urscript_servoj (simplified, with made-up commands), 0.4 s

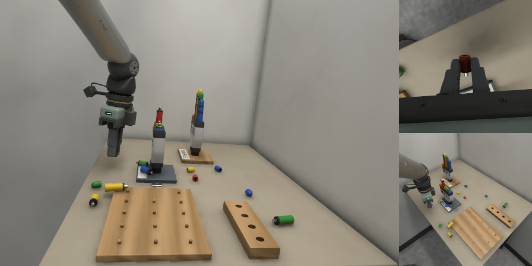R joints 26 46 52 111 -45 51 69, 489 114 52, -7 -1 -100, 30 95 -3, 15. Torso joints 498. Base. Camera 577 -678 281, 17 96 -20, 98 -15 10
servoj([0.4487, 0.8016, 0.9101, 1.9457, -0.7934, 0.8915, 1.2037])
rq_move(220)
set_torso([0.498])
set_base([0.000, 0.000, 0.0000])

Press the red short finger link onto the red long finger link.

servoj([0.1934, 0.5605, 0.7162, 2.0355, -1.1328, 0.8174, 1.7151])
rq_move(255)
